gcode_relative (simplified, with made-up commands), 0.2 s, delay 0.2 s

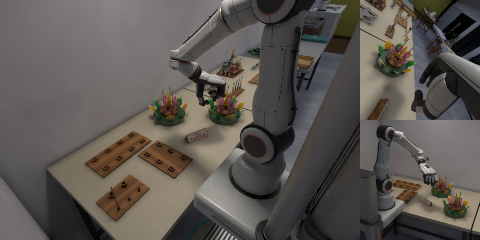R 390 -231 208, -15 -9 -99, -33 -93 13, 10, tips 24 45 155, 25 89 156, 9 62 105, -14 57 94, -30 55 84. Base. Camera -41 508 698, 53 -62 -57, -76 -65 -1

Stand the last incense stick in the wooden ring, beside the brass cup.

G91 G1 X0.4 Y53.4 Z-1.3 A-0.5 B-0.5 C-1.4 S9.5
